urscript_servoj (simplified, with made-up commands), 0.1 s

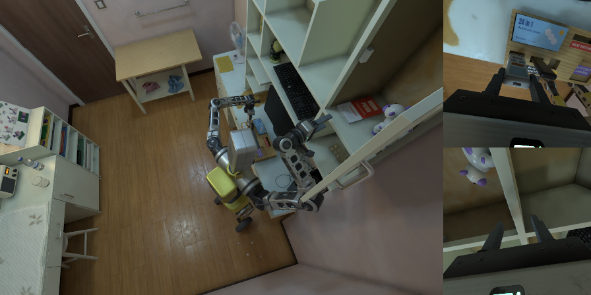R joints 154 34 -75 91 -117 98 144, 370 -185 891, 98 -17 0, 0 0 -100, 58. L joints 98 56 -117 77 -81 72 -3, 497 387 197, 0 0 -100, -37 -93 0, 50. Torso joints 482. Base. Camera -207 -332 1632, 22 39 -89, 79 -61 -8
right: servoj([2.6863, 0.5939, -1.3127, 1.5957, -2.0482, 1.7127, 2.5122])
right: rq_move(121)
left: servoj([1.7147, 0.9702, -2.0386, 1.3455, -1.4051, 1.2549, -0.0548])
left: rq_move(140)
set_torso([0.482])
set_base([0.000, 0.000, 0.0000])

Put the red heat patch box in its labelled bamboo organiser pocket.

right: servoj([2.6778, 0.5944, -1.3144, 1.5814, -2.0494, 1.7037, 2.5013])
left: servoj([1.7099, 0.9654, -2.0377, 1.3368, -1.4030, 1.2528, -0.0579])
left: rq_move(159)
set_base([0.000, 0.000, -0.0001])
